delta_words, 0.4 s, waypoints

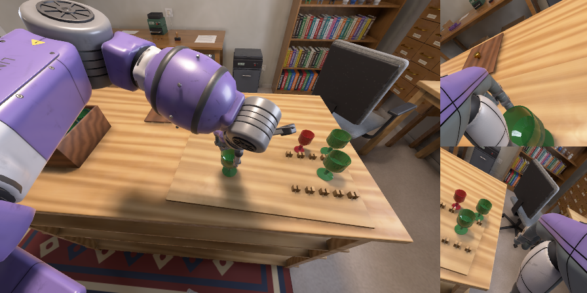R 404 169 39, 0 100 0, 34 0 94, 96, tips 15 -12 123, 21 106 124, 4 106 125, -13 107 122. L 31 362 299, 0 100 0, 35 0 -94, 36, tips 15 -10 124, 14 -79 125, 6 -44 74, -10 -40 66. Base. Head 20 48. Camera 459, 0 74 67, 100 0 0

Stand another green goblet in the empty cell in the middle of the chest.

R right 0 L up 14 close 18t501484498i502514498m500500496r500500496 B500500500
